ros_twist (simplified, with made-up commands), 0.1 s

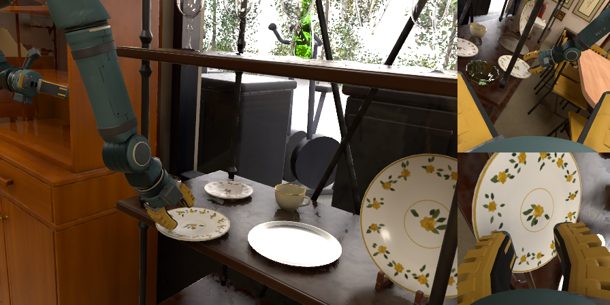R 606 -306 56, 64 8 -77, 76 10 64, 38. L 481 137 267, 40 -91 -7, -87 -40 29, 87. Camera 168 -971 412, 63 73 -26, 77 -64 7

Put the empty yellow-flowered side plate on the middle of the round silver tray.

right_twist: {linear: {x: -0.102, y: -0.019, z: -0.039}, angular: {x: 0.09, y: -0.50, z: 0.08}}
right_gripper: {position: 0.037}
left_twist: {linear: {x: 0.000, y: 0.000, z: 0.000}, angular: {x: 0.00, y: 0.00, z: 0.00}}
left_gripper: {position: 0.087}
